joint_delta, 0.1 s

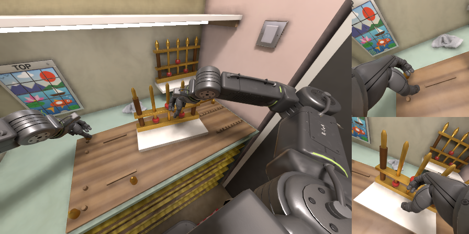R joints 93 72 -78 132 70 -72 80, 464 -202 182, 6 33 -94, 99 -17 0, 33, tips 12 16 104, 20 62 105, 6 62 105, -8 33 55, -18 33 50. L joints 110 46 -115 107 65 -49 91, 584 138 111, 5 -34 -94, -98 -18 1, 34, tips 13 -16 104, 20 -63 106, 6 -62 105, -8 -34 55, -18 -33 50. Torso joints 633. Base. Camera 128 -39 490, 66 -34 -67, -46 -89 0

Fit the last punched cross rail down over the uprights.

R512537515498539500459507t500496500i500504500m500504500r500500499l500500500 L517493514499533494475507t500504501i500496500m500496500r500500500l500500500 B500500500
